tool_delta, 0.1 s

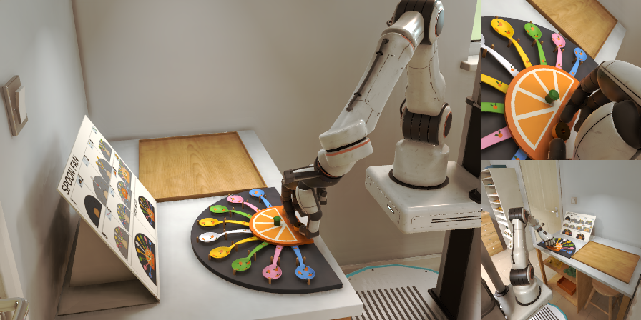R 125 596 976, 0 100 -1, -36 1 93, 13, tips 24 42 154, 24 91 157, 9 61 103, -14 58 90, -31 56 80. Base. Camera 627, -1 39 92, 100 2 0

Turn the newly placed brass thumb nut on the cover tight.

R500500500499501499499t500500500i500499500m500501502r500500501l501500502 B500500500
